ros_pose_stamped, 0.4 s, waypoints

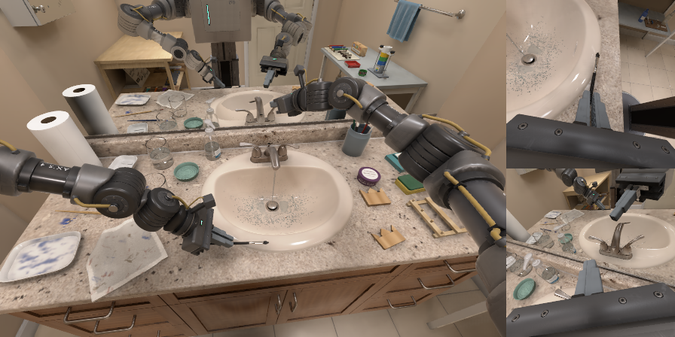R 832 -136 1088, 75 47 -47, 53 -85 0, 0. L 417 39 914, -4 -68 -73, -100 4 1, 5. Base. Head -5 44. Camera 132 -6 1464, 71 -6 -70, -8 -100 0
right_pose: {position: {x: 0.8325, y: -0.1358, z: 1.0878}, orientation: {x: -0.824, y: -0.237, z: -0.495, w: 0.143}}
right_gripper: {position: 0.0000}
left_pose: {position: {x: 0.4172, y: 0.0388, z: 0.9138}, orientation: {x: 0.644, y: -0.671, z: 0.251, w: 0.269}}
left_gripper: {position: 0.0049}
base: {forward: 0.0000, left: 0.0000, turn_left: 0.000}
head: {pan: -0.079, tilt: 0.776}

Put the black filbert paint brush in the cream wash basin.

right_pose: {position: {x: 0.8324, y: -0.1358, z: 1.0878}, orientation: {x: -0.824, y: -0.237, z: -0.495, w: 0.143}}
right_gripper: {position: 0.0004}
left_pose: {position: {x: 0.4015, y: 0.0567, z: 0.8836}, orientation: {x: 0.581, y: -0.723, z: 0.235, w: 0.291}}
left_gripper: {position: 0.0000}
